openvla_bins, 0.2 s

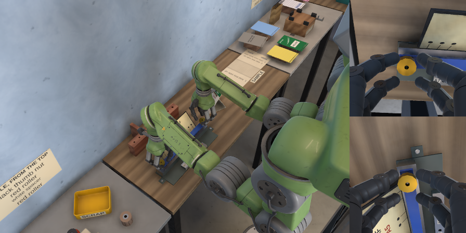R 117 7 1328, 4 68 73, 68 52 -52, 21, tips 18 -19 147, 18 18 147, -18 19 147, -18 -19 147. L -52 166 1194, 5 66 75, 59 -62 51, 21, tips 18 19 147, 18 -18 147, -18 -19 146, -18 18 147. Base. Camera 1078, -5 -67 -74

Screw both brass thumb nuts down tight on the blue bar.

129 130 131 125 77 69 43 128 128 128 128 128 128 128 128 128 128 128 128 128 131 131 123 109 108 43 128 128 128 128 128 128 128 128 128 128 128 128 128 128 128
